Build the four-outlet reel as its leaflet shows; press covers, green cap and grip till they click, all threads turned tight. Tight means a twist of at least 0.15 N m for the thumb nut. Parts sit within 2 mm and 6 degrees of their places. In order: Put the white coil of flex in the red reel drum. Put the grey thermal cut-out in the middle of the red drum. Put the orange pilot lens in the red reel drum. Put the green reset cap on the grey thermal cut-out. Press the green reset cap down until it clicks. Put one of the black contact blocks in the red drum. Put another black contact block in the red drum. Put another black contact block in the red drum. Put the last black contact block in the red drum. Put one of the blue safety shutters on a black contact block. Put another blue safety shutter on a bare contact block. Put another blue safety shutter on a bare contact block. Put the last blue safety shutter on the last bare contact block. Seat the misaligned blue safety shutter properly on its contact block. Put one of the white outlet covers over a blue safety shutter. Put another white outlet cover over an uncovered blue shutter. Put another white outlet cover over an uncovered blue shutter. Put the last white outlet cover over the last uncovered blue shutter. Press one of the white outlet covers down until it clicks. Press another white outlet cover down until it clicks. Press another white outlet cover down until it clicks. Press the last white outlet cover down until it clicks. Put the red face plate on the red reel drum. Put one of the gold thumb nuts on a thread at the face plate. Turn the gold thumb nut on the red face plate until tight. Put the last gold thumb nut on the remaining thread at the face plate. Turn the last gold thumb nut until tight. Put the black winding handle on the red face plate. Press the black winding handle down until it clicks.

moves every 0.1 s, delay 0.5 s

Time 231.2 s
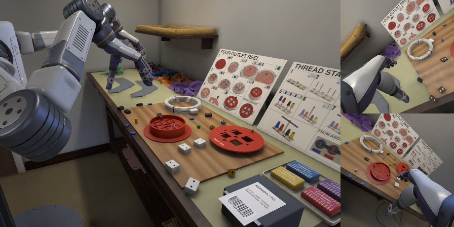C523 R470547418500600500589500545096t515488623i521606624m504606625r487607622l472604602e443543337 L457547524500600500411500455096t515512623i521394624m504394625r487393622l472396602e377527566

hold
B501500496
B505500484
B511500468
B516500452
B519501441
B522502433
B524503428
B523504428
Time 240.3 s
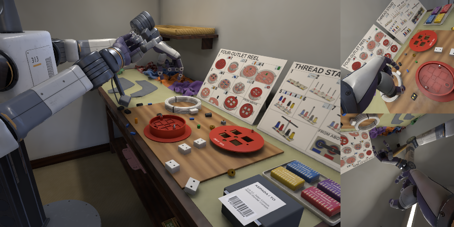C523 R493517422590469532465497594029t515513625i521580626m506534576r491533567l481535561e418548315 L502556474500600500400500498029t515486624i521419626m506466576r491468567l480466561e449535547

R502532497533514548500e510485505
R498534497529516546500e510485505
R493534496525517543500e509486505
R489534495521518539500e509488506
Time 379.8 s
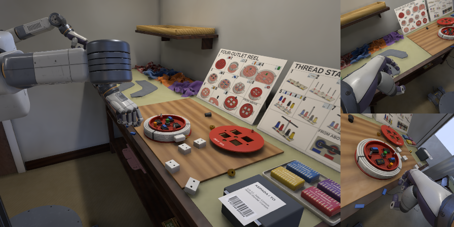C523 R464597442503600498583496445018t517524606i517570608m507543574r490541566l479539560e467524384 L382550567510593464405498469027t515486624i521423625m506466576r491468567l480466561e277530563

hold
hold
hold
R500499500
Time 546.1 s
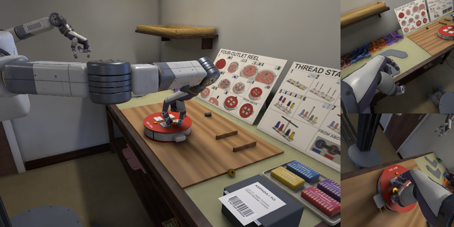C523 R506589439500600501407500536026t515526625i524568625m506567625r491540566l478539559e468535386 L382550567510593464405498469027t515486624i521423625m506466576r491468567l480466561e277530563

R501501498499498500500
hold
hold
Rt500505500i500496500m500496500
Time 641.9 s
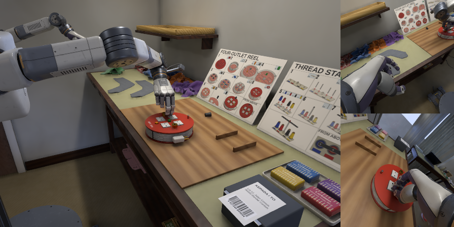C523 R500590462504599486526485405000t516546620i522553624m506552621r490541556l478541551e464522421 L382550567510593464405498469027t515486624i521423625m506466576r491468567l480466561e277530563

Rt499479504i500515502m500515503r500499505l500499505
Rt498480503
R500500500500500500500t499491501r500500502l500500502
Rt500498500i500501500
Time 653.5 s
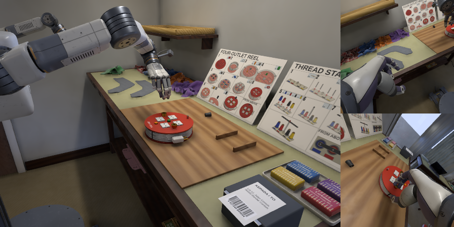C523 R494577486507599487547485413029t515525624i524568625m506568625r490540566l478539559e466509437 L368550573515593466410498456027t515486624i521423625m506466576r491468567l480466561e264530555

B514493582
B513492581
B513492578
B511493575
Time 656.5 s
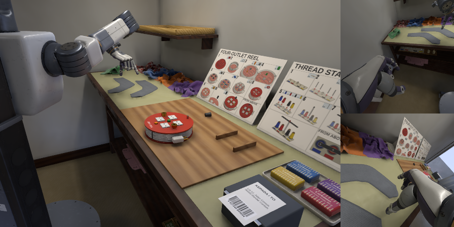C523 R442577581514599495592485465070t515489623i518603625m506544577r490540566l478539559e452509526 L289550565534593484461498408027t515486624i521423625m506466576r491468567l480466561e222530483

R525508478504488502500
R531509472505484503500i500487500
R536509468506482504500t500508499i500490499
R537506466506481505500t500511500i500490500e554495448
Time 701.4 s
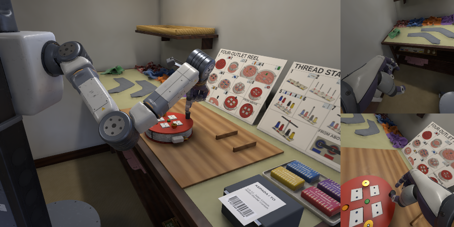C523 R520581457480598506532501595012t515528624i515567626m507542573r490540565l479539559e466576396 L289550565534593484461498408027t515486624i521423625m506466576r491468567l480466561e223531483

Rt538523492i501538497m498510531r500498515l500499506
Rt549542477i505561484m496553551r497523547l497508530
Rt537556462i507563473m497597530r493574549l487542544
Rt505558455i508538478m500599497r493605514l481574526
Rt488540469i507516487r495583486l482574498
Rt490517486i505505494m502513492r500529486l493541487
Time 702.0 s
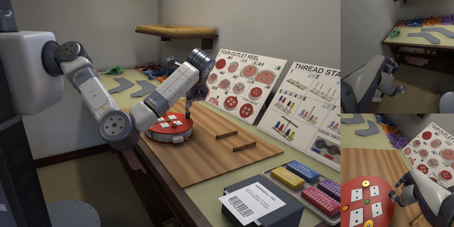C523 R520580457480598506532501595012t523530625i515571627m506543577r490540567l479539560e466576396 L289550565534593484461498408027t515486624i521423625m506466576r491468567l480466561e223531483

Rt496500501i499492507m500494504r500503497l499515489
Rt499486510i492463524m499455520r501474515l501497502
Rt490472513i490430527m500413500r503433511l506461513
Rt478461509i495423516m502408465r507408477l515427496
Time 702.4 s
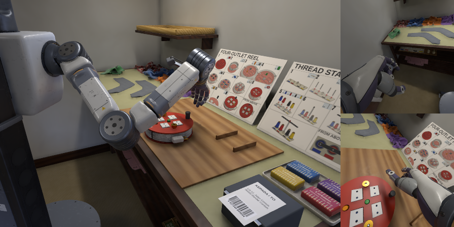C523 R520580457480598506532501595032t567593582i523638603m503642613r483624614l463592604e466576396 L289550565534593484461498408027t515486624i521423625m506466576r491468567l480466561e223531483

Rt467455496i500443502m503440454r506429451l516429468
Rm502481467r504468454l507459460
Ri500490498r501495479l504490473
Rt494495497i500496499m500499494r500499493l504500489
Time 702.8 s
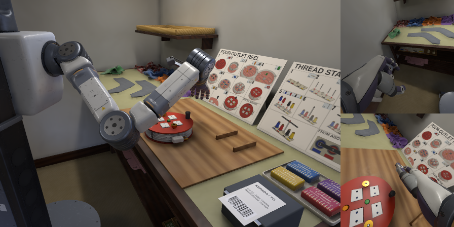C523 R520580457480598506532501595011t557595582i520620617m504622622r483625613l460615592e466576396 L289550565534593484461498408027t515486624i521423625m506466576r491468567l480466561e223531483

R500500499501500499500t498498499i500497499m500500495r500500496
R499499497506501495500t498499499l501500497e490514502
R498499495512501491500
R498499495512502491500e483531511
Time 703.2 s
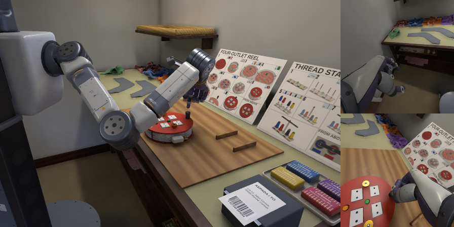C523 R520580457480598506532501595000t527547583i517552626m506544580r490540571l476538567e466576396 L289550565534593484461498408027t515486624i521423625m506466576r491468567l480466561e223531483

R498499496509501493500e493536528
R499499498507501495500e505545555
R500500499507500495500e511542567
R500500499506501496500e511532562
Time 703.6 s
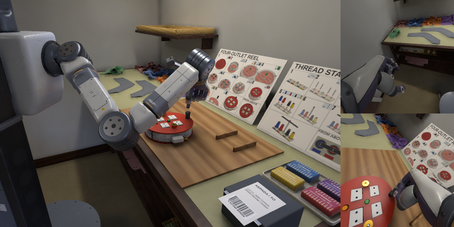C523 R520580457484598511532495595000t522545581i517548625m506544575r490540567l478538560e462581396 L289550565534593484461498408027t515486624i521423625m506466576r491468567l480466561e223531483

R499500498504500497500e507517540
R501501500500500500500 B500500500
hold
hold
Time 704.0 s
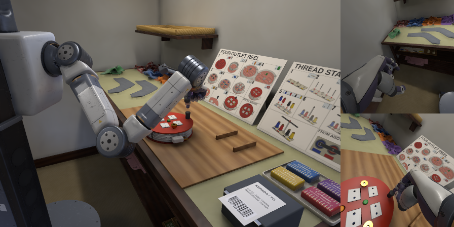C523 R520580456494597524532479592000t521545580i517548625m506544575r490540566l477538560e462597413 L289550565534593484461498408027t515486624i521423625m506466576r491468567l480466561e222531483

hold
R500500500
hold
R500497501e501497501 L500497500e500497500
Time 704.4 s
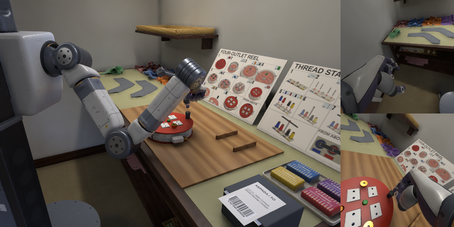C523 R520580455496596526532476592000t521545580i517548625m506544575r490540566l477538560e463599417 L289550565534593484460498408027t515486624i521423625m506466576r491468567l480466561e223531484

R500490500e501490501 L500490500e500490500
R500481500e501482501 L500481500e500482501
R500474500e502476500 L500475500e500478502
R500472500e503474499 L500472500e500478502
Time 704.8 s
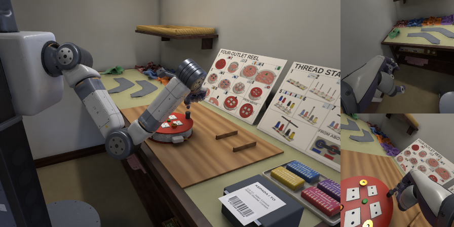C523 R520580455496596526533476592000t521545580i517548625m506544575r490540566l477538560e463599417 L289550565534593484460498408027t515486624i521423625m506466576r491468567l480466561e223531484

R500475500e501476499 L500475500e500478501
R500477500e500477500 L500477500e500477501
R500478500e500477500 L500478500e500477500
R500479500e499478500 L500479500e500477499
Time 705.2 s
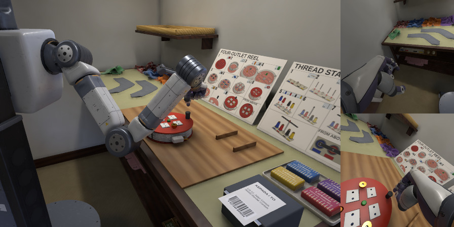C523 R520575455496596526533476592000t521545580i517548625m506544575r490540566l477538560e463593418 L289545565534593484460498408027t515486624i521423625m506466576r491468567l480466561e223525484

R500485500e496481501 L500485500e500477497
hold
hold
hold
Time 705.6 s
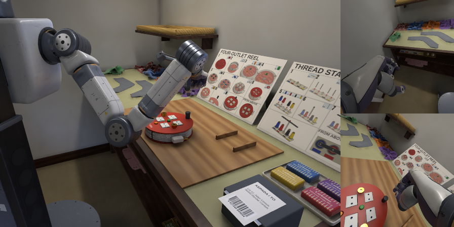C523 R520565455496596526533476592000t521545580i517548625m506544575r490540566l477538560e464584417 L289535565534593484460498408027t515486624i521423625m506466576r491468567l480466561e223517484

R500499500
hold
hold
R500502500500495500500e500497495
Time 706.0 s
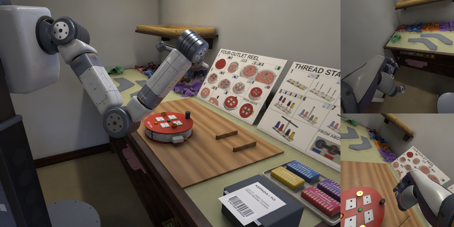C523 R520560455496596526532476592000t521545580i517548625m506544575r490540566l477538560e462579418 L289530565534593484460498408027t515486624i521423625m506466576r491468567l480466561e223511483

R501507500501488500500e500493488
R501510500502483500500e500490483
R502512500503482499500e501488481
R502511500503482499500e502486482
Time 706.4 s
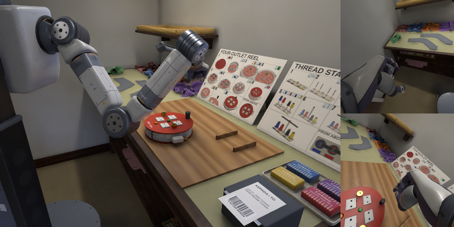C523 R520560455496596526533476592000t521545580i517548625m506544575r490540566l477538560e463579418 L289530565534593484460498408027t515486624i521423625m506466576r491468567l480466561e223511484

R501511501503482499500e504485483
R501511501503481499500e506483485
R501512500503482499500e507483487
R502512500502482499500e508482489
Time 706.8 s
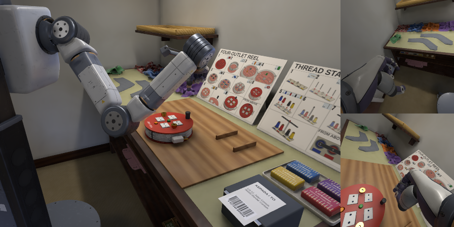C523 R520563455491596527515474596000t521545580i517548625m506544575r490540566l477538560e463575412 L289530565534593484460498408027t515486624i521423625m506466576r491468567l480466561e223511484

R501513500502483500500e509482490
R501517501502484500500e508484491
R500522501502487500500e505486491
R500524500501489499500e504487492
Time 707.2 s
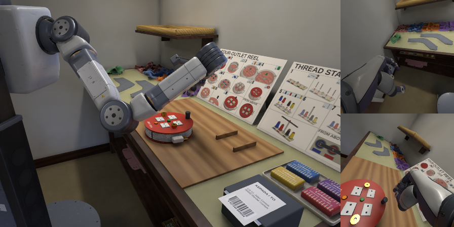C523 R520568455486595528490470595000t521545580i517548625m506544575r490540566l477538560e465569406 L289530565534593484460498408027t515486624i521423625m506466576r491468567l480466561e223511484

R500522500501491499500e504487492
R501515500501494499500e503491495
hold
R500501500500499500500
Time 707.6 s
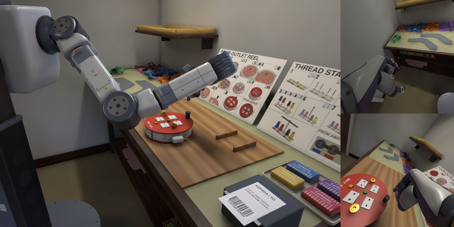C523 R521574455480594527470468590000t521545580i517548625m506544575r490540566l477538560e468563402 L289530565534593484460498408027t515486624i521423625m506466576r491468567l480466561e223511484

hold
hold
hold
hold
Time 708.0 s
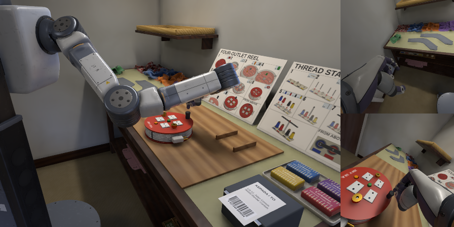C523 R521581455478594526462467586000t521545580i517548625m506544575r490540566l477538560e469559400 L289530565534593484460498408027t515486624i521423625m506466576r491468567l480466561e223511484

hold
hold
R500500501
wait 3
R499501499500508500500e491496488
R499501499500516500500e482491477
R498502498500521500500e475491472
R498501499501520500500e475495477
R499504500501517500500e480483475
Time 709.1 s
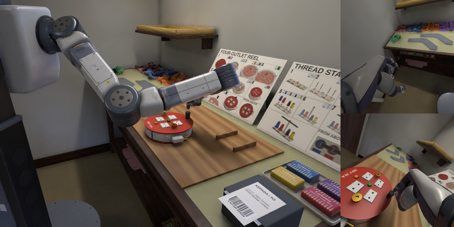C523 R521581455478594526462467586000t521545580i517548625m506544575r490540566l477538560e469559400 L289530565534593484460498408027t515486624i521423625m506466576r491468567l480466561e223511484

R499507500500513500500e487466472
R500510499500507500500e493469479
R500509499500503500500
R500508500
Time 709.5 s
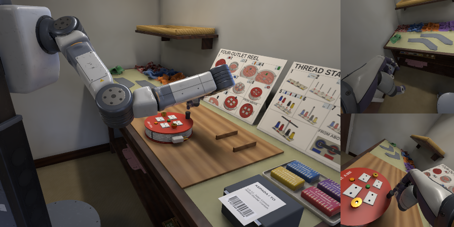C523 R520581455484594529480468592000t521545580i517548625m506544575r490540566l477538560e461556392 L289530565534593484460498408027t515486624i521423625m506466576r491468567l480466561e223511484

R500509500i500499500
R500512500
R500515500e500500500
R501517500e500499500
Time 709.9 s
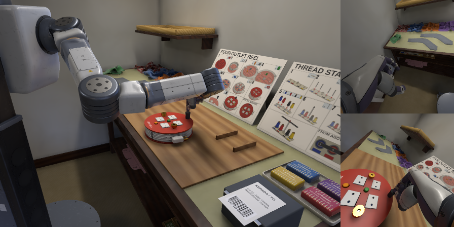C523 R520584455488594532494467594000t521545580i517548625m506544575r490540566l477538560e458547384 L289530565534593484460498408027t515486624i521423625m506466576r491468567l480466561e223511484

R501517499i500501500
R501518499
R501517500i500502501
R501513500
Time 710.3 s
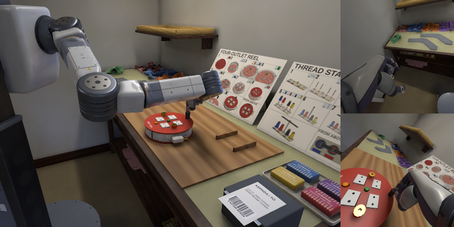C523 R520584455489594533494466594000t521544580i517548624m506544575r490540566l477538560e458547384 L288530565534593484460498408027t515486624i521423625m506466576r491468567l480466561e223511484

R501508499
R501504500
R501499500
R500492501i499500500
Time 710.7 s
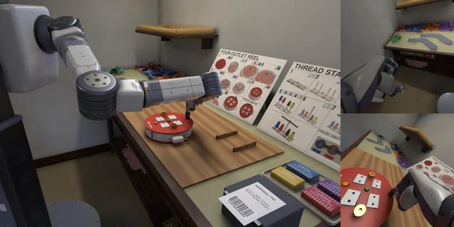C523 R520585455489593534494465594000t521544580i517547624m506544575r490540566l477538560e458546384 L288530565534593484460498408027t515486624i521423625m506466576r491468567l480466561e223510483

R500487501
R500489500i500499500
hold
R500499500
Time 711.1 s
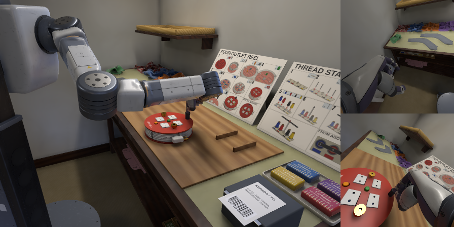C523 R520584455488594533494467594000t521544580i517548625m506544575r490540566l477538560e458545384 L289530565534593484460498408027t515486624i521423625m506466576r491468567l480466561e223511483

hold
hold
R500491500
R499481501
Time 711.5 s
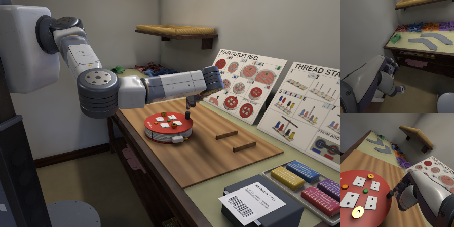C523 R520581455488594532494467594000t521544580i517548625m506544575r490540566l477538560e458544383 L289530565534593484460498408027t515486624i521423625m506466576r491468567l480466561e223511484

R494469506
R487462513
R477462523
R469465531
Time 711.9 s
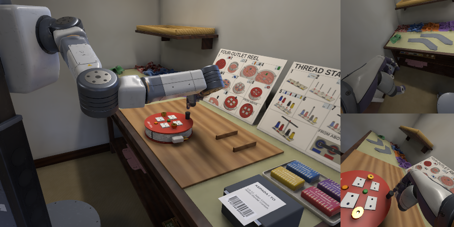C523 R520581455488594532494467594000t521544580i517548624m506544575r490540566l477538560e458543383 L289530565534593484460498408027t515486624i521423625m506466576r491468567l480466561e223511483

R466471534
R469475532
R476482524
R483487517
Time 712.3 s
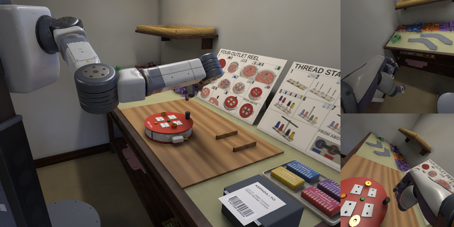C523 R517568459488594532494467594000t521544580i517548624m506544575r490540566l477538560e457538381 L289530565534593484460498408027t515486624i521423625m506466576r491468567l480466561e223511483

R491493509
hold
hold
hold
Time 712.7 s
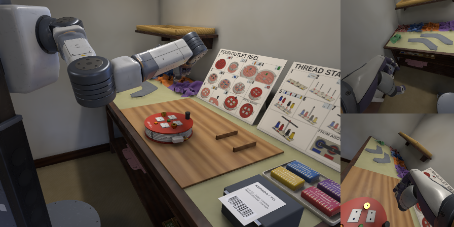C523 R505557471488594531494468594000t521544580i517548624m506544575r490540566l477538560e457534379 L289530565534593484460498408027t515486624i521423625m506466576r491468567l480466561e223511483

Rt500500502i500503501
Rt499498518i499517504m499501511r500499505l500500501
Rt497481538i500532504m498510531r500501524l501498514
Rt495458541i502549500m498538547r498527550l499511539
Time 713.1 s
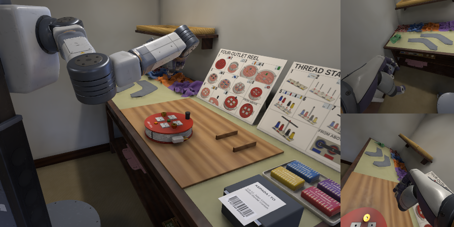C523 R502555474488594532494467594000t521544580i517548624m506544575r490540566l477538560e457534379 L289530565534593484460498408027t515486624i521423625m506466576r491468567l480466561e223511483

Rt495447525i504538497m498559538r498555550l495543547
Rt497461507i504530495m500545519r497564530l494565528
Rt499480498m501526502r500538508l496551507
Rt500492499m500512500r500518498l499528493
Rm500508500r500508498l500510495
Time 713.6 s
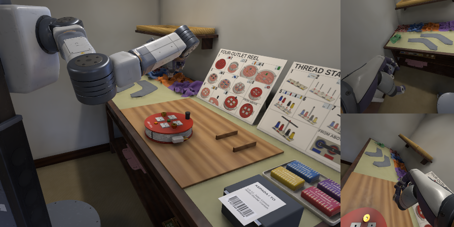C523 R502555474488594532494467594021t518529616i517576629m504553606r490541592l478536576e457534379 L289530565534593484460498408027t515486624i521423625m506466576r491468567l480466561e223511483

Rl500505497
hold
Rr500501500
hold
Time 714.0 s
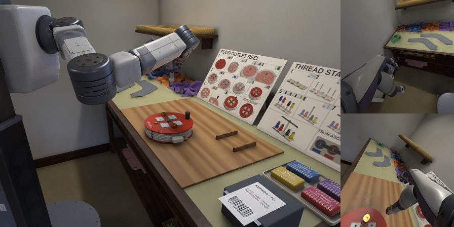C523 R502555474488594532494467594096t515489623i521605624m504602625r487600623l472599605e457534379 L289530565534593484460498408027t515486624i521423625m506466576r491468567l480466561e223511483

hold
hold
hold
hold
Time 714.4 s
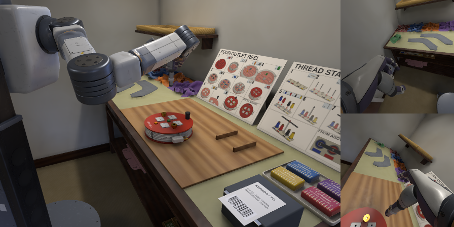C523 R502555474488594532494467594096t515488623i521606624m504606625r487607622l473602604e457534379 L289530565534593484460498408027t515486624i521423625m506466576r491468567l480466561e223511483

hold
hold
hold
hold
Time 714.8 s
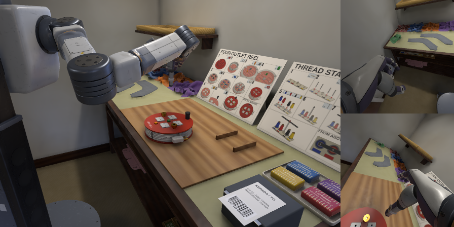C523 R502555474488594532494467594096t515488623i521606624m504606625r487607622l473602604e457534379 L289530565534593484460498408027t515486624i521423625m506466576r491468567l480466561e223511483

hold
hold
hold
hold
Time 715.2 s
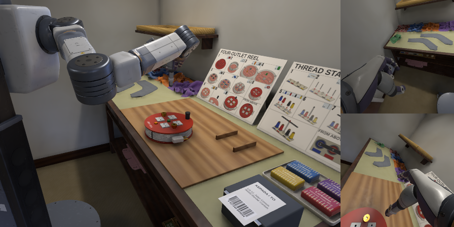C523 R502555474488594532494467594096t515488623i521606624m504606625r487607622l473602604e457534379 L289530565534593484460498408027t515486624i521423625m506466576r491468567l480466561e223511483

done
